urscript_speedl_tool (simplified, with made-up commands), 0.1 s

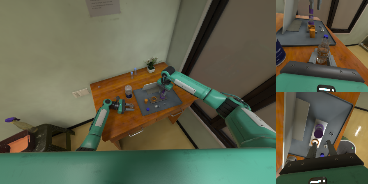R 198 652 503, 1 100 -1, 74 -1 -67, 37. L -45 753 421, 94 33 5, 5 1 -100, 30. Base. Head -1 52. Camera 775, 0 79 62, 100 0 0

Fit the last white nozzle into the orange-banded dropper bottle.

right: speedl(in_tool([-0.168, -0.020, 0.073, 0.00, 0.02, -1.57]), a=5)
right: rq_move(179)
left: speedl(in_tool([0.000, 0.000, 0.000, 0.00, 0.00, 0.00]), a=5)
left: rq_move(198)
set_base([0.000, 0.000, 0.00])
set_head([0.00, 0.00])
